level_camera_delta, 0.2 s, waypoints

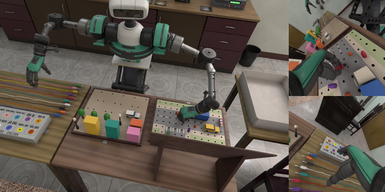R -545 767 815, 0 100 -1, -34 -1 -94, 96, tips 15 -12 123, 21 106 124, 4 106 125, -13 107 122, -28 104 102. L 289 929 683, -3 100 0, 98 3 -18, 9, tips 15 -34 124, 24 -58 125, 6 -58 126, -10 -43 56, -22 -42 51. Base. Camera 1790, 4 73 68, 100 -5 0

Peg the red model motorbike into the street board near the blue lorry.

R500500500t500500500i500500500r500500500l500500500 L499502500500502500491t502484495i499508497m499508496r500500500l500500500 B500500500
